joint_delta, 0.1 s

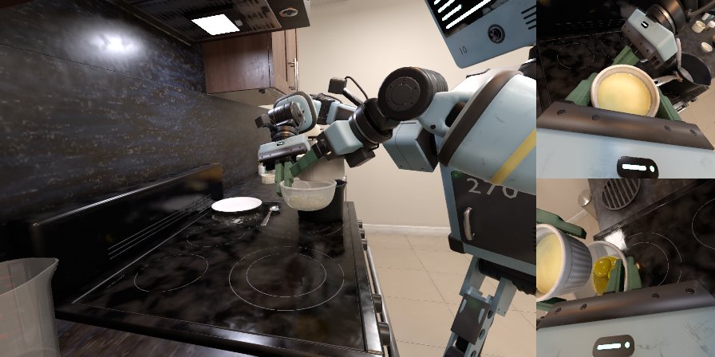R joints -22 118 47 109 -57 40 -4, 539 -255 178, 41 55 -73, 62 -76 -22, 7. L joints 101 2 -60 86 -104 60 -1, 504 -199 229, 15 -83 -53, -98 -19 1, 89. Torso joints 437. Camera 831 193 304, -48 -86 -19, -86 50 -5

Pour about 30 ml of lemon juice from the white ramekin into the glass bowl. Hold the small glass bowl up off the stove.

R500499501500502501500493 L532486493472520544503490
